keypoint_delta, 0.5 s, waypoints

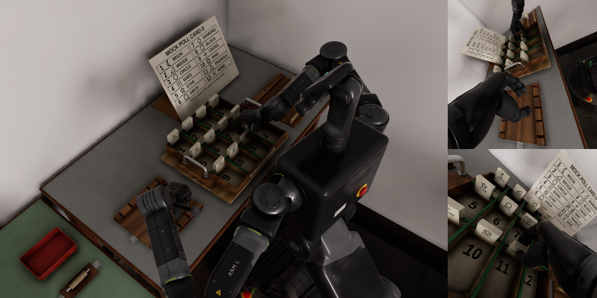R 89 1068 961, -1 100 2, -80 -2 60, 10, tips 15 34 124, 24 60 125, 6 60 125, -10 43 56, -22 41 51. L -125 985 577, 0 100 0, -28 0 -96, 30, tips 15 -25 124, 24 -70 125, 7 -69 125, -10 -41 66, -22 -39 60. Base. Camera 1150, 0 77 64, 100 -1 0

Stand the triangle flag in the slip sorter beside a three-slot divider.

R500500500506500495494500504t500496500i500504500m500503500r500500500l500500500 L500500500499500496501500504t500501500i500500500m500500500r500500499l500500500 B500500500
